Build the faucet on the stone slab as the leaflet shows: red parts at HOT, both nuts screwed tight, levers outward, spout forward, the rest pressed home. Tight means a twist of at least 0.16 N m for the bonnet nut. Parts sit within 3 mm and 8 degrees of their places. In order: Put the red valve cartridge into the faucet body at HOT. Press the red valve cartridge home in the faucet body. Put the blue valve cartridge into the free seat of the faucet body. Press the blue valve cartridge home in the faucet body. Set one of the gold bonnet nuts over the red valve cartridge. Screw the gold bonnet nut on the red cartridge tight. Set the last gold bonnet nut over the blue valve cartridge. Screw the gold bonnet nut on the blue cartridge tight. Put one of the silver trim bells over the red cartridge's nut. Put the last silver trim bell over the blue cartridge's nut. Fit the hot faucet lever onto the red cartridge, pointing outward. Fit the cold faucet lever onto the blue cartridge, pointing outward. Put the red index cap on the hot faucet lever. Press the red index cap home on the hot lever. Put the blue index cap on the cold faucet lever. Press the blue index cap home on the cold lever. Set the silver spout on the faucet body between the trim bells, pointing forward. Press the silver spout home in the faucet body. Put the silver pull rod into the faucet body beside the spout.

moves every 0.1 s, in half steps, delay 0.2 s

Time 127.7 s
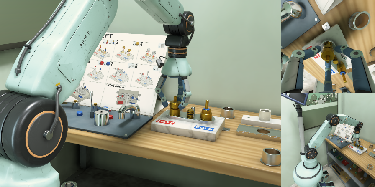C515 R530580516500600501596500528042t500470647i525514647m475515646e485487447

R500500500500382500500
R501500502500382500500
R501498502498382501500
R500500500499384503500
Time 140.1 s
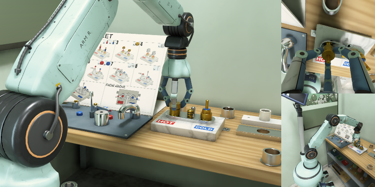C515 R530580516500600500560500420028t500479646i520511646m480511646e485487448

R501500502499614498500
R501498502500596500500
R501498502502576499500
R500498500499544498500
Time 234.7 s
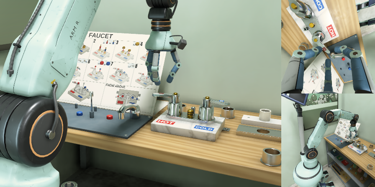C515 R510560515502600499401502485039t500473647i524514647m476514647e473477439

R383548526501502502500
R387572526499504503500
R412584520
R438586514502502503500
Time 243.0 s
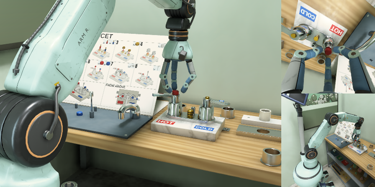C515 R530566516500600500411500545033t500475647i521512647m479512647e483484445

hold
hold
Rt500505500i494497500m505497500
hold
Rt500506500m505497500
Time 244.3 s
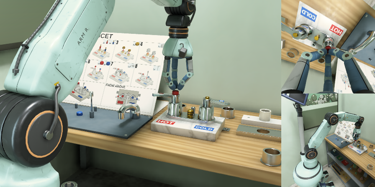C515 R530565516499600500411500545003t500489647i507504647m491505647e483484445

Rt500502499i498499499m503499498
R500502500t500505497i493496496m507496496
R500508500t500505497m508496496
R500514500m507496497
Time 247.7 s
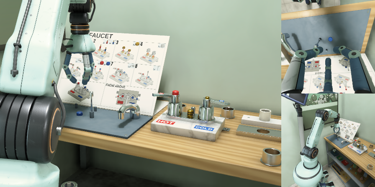C515 R451569532500600500453501588032t500476647i521512647m479512647e455481450

R502562499
R500534500
R500512500
hold
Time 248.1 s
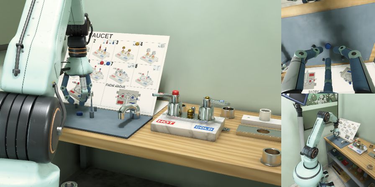C515 R450585532500600500453500588032t500476647i521512647m479512647e456484454

hold
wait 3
R499500498
R500504496
R501516497
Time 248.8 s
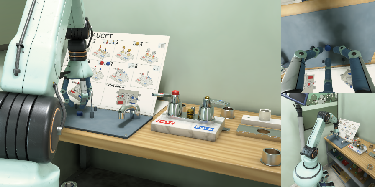C515 R450586532500600500453500588032t500476647i521512647m479512647e456484454

R500528500
R500530500
R500522500
R500512500
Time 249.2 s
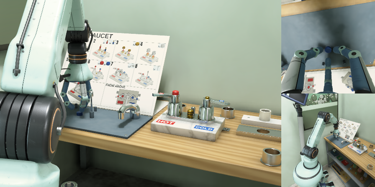C515 R450590532500600500453500588032t500476647i521512647m479512647e456485456

R500508500
hold
R500504500
hold
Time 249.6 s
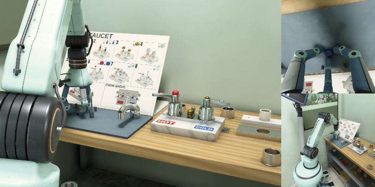C515 R450593532500600500453500588032t500476647i521512647m479512647e456486457

hold
Rt500506500i496498500m504497500
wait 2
Rt500506500i496497500m504497500
R500502500t500505500i496497500m504498500
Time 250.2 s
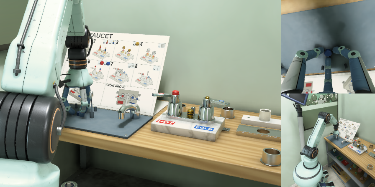C515 R450593532500600500453500588025t500481647i518511647m482510647e456486457

Rt500505500i496497500m504498500
Rt500501500i499500500m502499500
Rt500504498i496498498m504498498
Rt500507496i491495495m509495495
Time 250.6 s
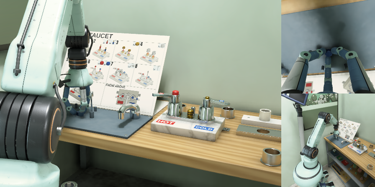C515 R450592532500600500453500588018t500485647i516509647m485509647e456486457

Rt500508496i490494495m510494495
R500494500
R500482500
R500460500m509495495
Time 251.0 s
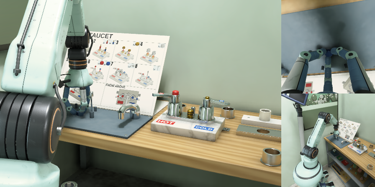C515 R450592532500600500453500588016t500486646i515508646m486508646e456486456

R500434500
R500416500
R502412499
R519414496499502498500
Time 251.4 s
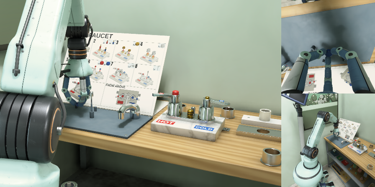C515 R450579532500600500453500588015t500486646i515508646m486508646e456482452

R543412490499504498500
R571426483498508501500
R597448475498510501500
R614470472500510500500
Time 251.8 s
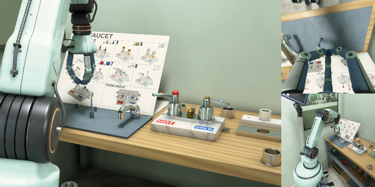C515 R459561529500600500456500590016t500486646i515508646m486508646e458477445

R618488471500510500500
R618498471499512498500
R617502470499512498500
R617502470499510498500
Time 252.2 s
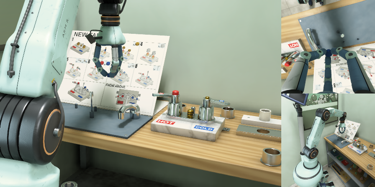C515 R484557523499600500463500593016t500486646i515508646m486508646e466475440

R620504470499510498500
R618508471499512498500
R615514471499512498500
R617518470502512499500
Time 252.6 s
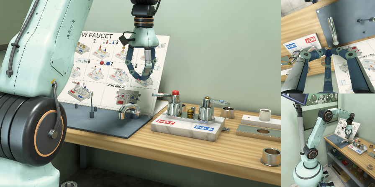C515 R509558516500600500471500596016t500486646i515508646m486508646e474477440

R615522471502510499500
R616522472499510498500
R614520472499510498500
R603516473499510498500
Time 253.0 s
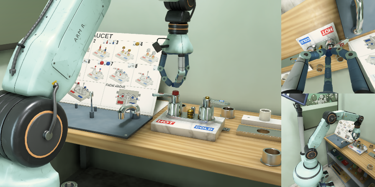C515 R535562510499600500479500598016t500486646i515508646m486508646e484482441

R577510480499508498500
R547506488
R519502496
R504500500502502499500
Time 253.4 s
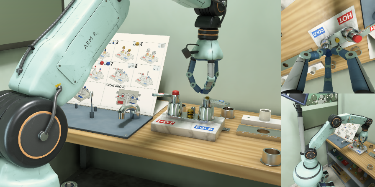C515 R552565505500600499484501599016t500486646i515508646m486508646e493489443

hold
hold
hold
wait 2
R503500501
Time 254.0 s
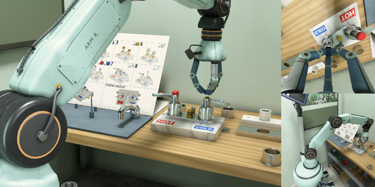C515 R553565505500600500485500599016t500486646i515508646m486508646e494489443

R504502502i490495495m509496496
R504510502
R501518502
R500518500
R500512500
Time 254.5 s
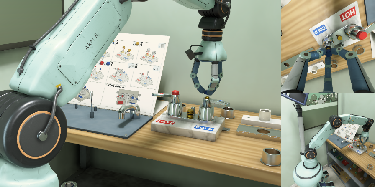C515 R553566505500600500485500599016t500486646i515509646m486508646e494489443

R500506500
R500506500
hold
hold
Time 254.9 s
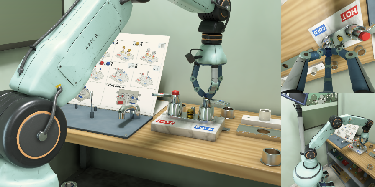C515 R553568505500600500485500599015t500486646i515508646m486508646e494490443

Rt500504498i493496497m507496497
Rt500502499i497499499m503499499
Rt500499500i501501500m499501500
Rt500497500i503502500m497502500
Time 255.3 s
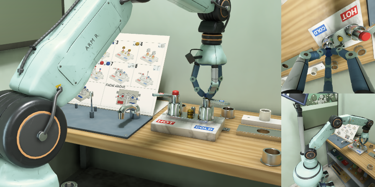C515 R553568505500600500485500599016t500486646i515509646m485508646e494490443

Rt500496500i504503500m495503500
Rt500491500i507504500m493504500
Rt500491500i504502500m496502500
Rt500495500
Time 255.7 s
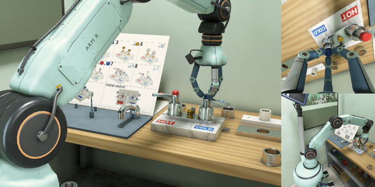C515 R553569505500600500485500599023t500482646i518511646m482510646e494490443

R500498500
R500492500
R499484498
R499478498
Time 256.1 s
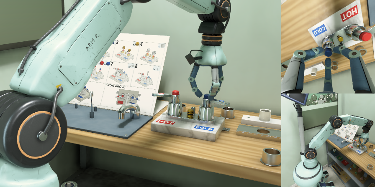C515 R553568505500600500485500599033t500475646i521512646m479512646e494490443

R500480500
R501488502
hold
hold
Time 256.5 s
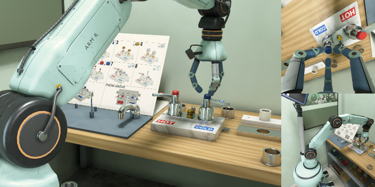C515 R553564505500600500485500599032t500475646i521512646m479512646e494489443

hold
Rt500505500i496498500m504498500
hold
Rm504498500
Rt500505500i496498500m504498500
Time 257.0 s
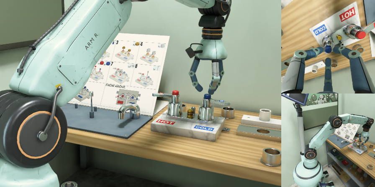C515 R553564505500600500485500599027t500479646i519511646m481511646e494489443

Ri496498500m504498500
Rt500504500i496498500m504497500
Rt500505500i496498500m504497500
Ri496497500m504497500
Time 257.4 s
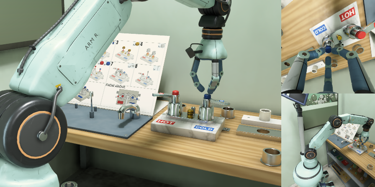C515 R553564505500600500485500599017t500484646i515509646m486509647e494489443

Rt500505500i496497500m504498500
Rt500505500i496497500m505498500
Rt500505500i496498500m505498500
Rt500505500i496498500m505497500
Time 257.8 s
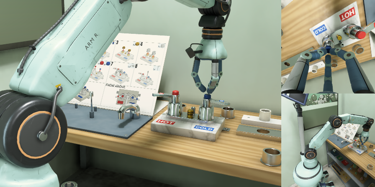C515 R553564505500600500485500599007t500489646i511506647m490506647e494489443

Rt500505500i495498500m505497500
Ri495497500
R500504500t500502499i497498498m504497498
R500508500t500505497i494496496m507495496
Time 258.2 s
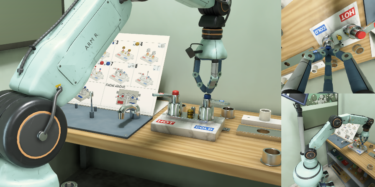C515 R553564505500600500485500599000t500493648i508505648m493504648e494489443

R500514500t500506497i494496496
R500520500
R499524498
R499534498t500519488i477487483m523486482
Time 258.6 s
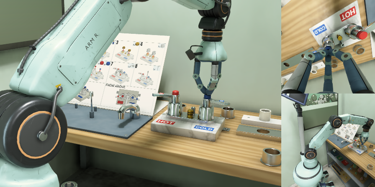C515 R553566505500600500485500599000t500493647i507504647m494504647e494489443

R498540501t500532476i463479463m537478462
R498544501t500538467i458476448m543475447
R498546501i458476450
Rm542475449
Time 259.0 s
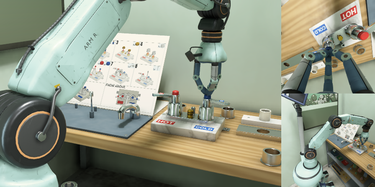C515 R554566505501600501485499599000t500495645i505504646m496504646e494489443

Rt500536469i459476451
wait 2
R498532504t500531474i462478458m538477457
R498514504t500511490i482489483m518488483
R498484504t500484500i510505499m489505499
R493454504498498501500t500474501i521512501m478512501
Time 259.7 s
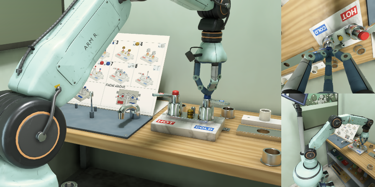C515 R553566505501600500485500599000t500495645i505503645m496503645e494489443

R476450507500494500500
R453472514500488500500t500485502i516510503
R423492527500482500500m493504501
R397498538500476500500
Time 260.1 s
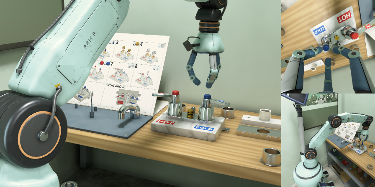C515 R548559507500600500481500598041t500470646i524514646m476514646e491486442

R385498541500472500500
R383500542500472500500
R383510542498472501500
R386526540499472503500
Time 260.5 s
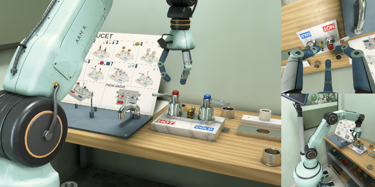C515 R524558516501600500462501592045t500469647i527515647m474515647e480481442

R391552540501474502500
R408570534501478502500
R439570523501484502500
R469558511
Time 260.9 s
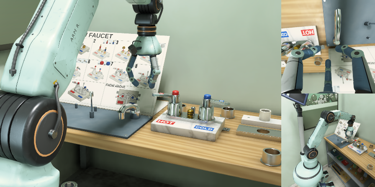C515 R502568524501600499445501584045t500469647i527515647m474515647e473481446

R489534502500498500500
R497512499
hold
hold
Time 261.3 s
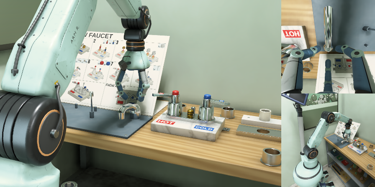C515 R498577526501600499442501582045t500469647i527515647m474515647e472483449

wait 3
R500510500501496502500
R501522502501492502500
R501538502
R498546501500498500500
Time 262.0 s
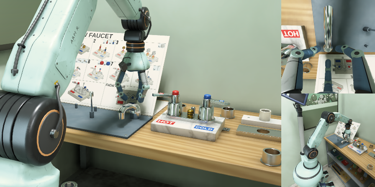C515 R497579526500600500440500580045t500469647i527515647m474515647e472483449

R500540500
R500528500
hold
R500504500
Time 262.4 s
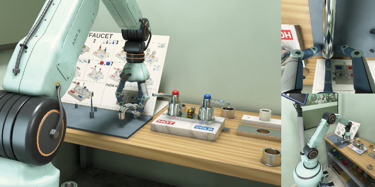C515 R497587526500600500439500579045t500469647i527515647m474515647e473486452

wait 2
Rt500505500i496498500m504498500
hold
Rt500505500i496497500m504497500
Rt500505500i496497500m504497500
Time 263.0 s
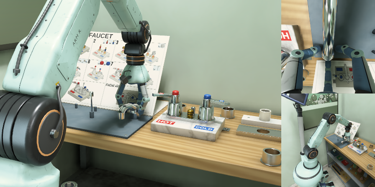C515 R497588526500600500439500579042t500471647i525515647m475515647e473486452

Rt500505500i496497500m504497500
Rt500505500i495498500m504498500
Rt500500499i495498500m500500499
Rt500507497i492495496m509495496
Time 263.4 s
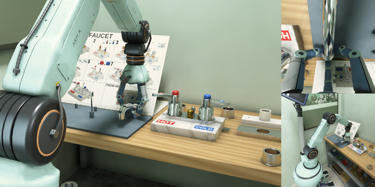C515 R497587526500600500439500579032t500476647i521512647m479512647e473486452

Rt500519491i478487487m524486487
R500500500t500524488i473484482m529484482
R500496500i474485483
R500486500m527484483
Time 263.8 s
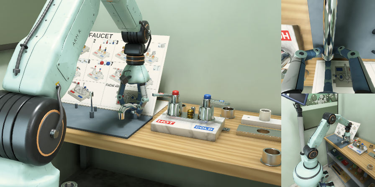C515 R497588526500600500439500579028t500478646i519511646m480511646e473486452

R500470500
R500444500m526484484
R502422499
R511412496t500525486i471483479m529482480
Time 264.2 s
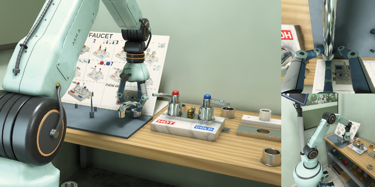C515 R497583526500600500439500579028t500478646i519511646m481512646e473484450

R530412491498500501500t500528485i468481476m532480477
R561414482495502503500t500530482i465480472m535478473
R589420473493502504500
R606446467495502503500
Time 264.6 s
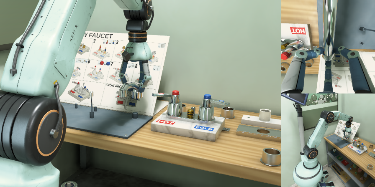C515 R502565524500600500439500579027t500478646i519511646m481512646e473481445

R613472463494502501500
R616494463492502502500
R609510465492502502500
R586536472494502501500
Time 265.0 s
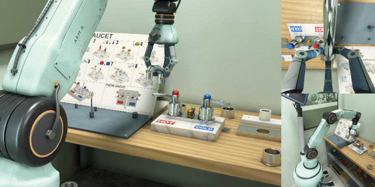C515 R525554517497600496441502580027t500479646i519511646m481511646e483485446

R559556481
R528560492
R510552497
R499532498
